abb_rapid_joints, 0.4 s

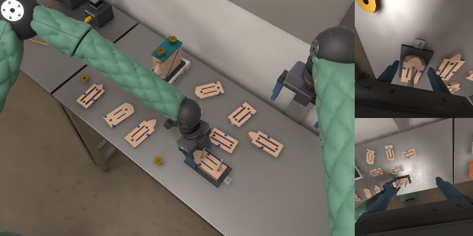R joints 134 40 -117 82 -59 98 -144, 826 -304 1230, 0 0 -100, 0 -100 0, 110. L joints 120 17 -122 105 122 -44 160, 703 -135 906, 0 -34 -94, 100 0 0, 75. Torso joints 520. Camera 331 -326 1879, 38 30 -87, 64 -77 2
T_ROB_R: MoveAbsJ [133.9,40.0,-117.2,81.9,-59.0,97.7,-143.9], vmax, fine, tool0;
T_ROB_R: g_MoveTo 110.0;
T_ROB_L: MoveAbsJ [120.2,16.7,-121.6,105.1,121.7,-44.1,160.3], vmax, fine, tool0;
T_ROB_L: g_MoveTo 75.0;
Set_torso [519.6];

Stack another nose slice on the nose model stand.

T_ROB_R: MoveAbsJ [134.3,39.6,-118.3,83.1,-57.9,97.1,-136.6], vmax, fine, tool0;
T_ROB_L: MoveAbsJ [123.2,21.1,-117.7,101.3,127.4,-52.8,155.3], vmax, fine, tool0;
Set_torso [521.0];
